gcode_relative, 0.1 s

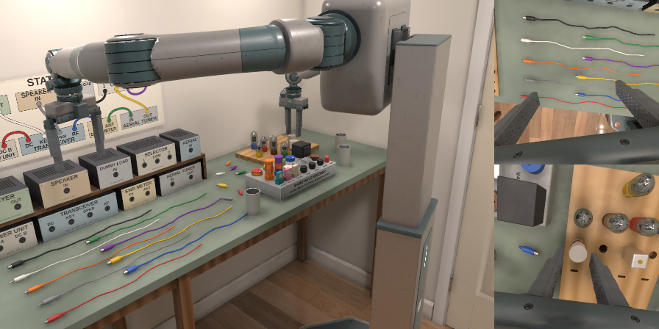R 498 -514 938, -1 1 -100, 97 -22 -1, 44. L 653 501 1143, 0 0 -100, 0 -100 0, 128. Base. Camera -340 1255 1577, 49 -79 -37, -86 -51 -3

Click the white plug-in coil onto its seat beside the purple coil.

G4 P0
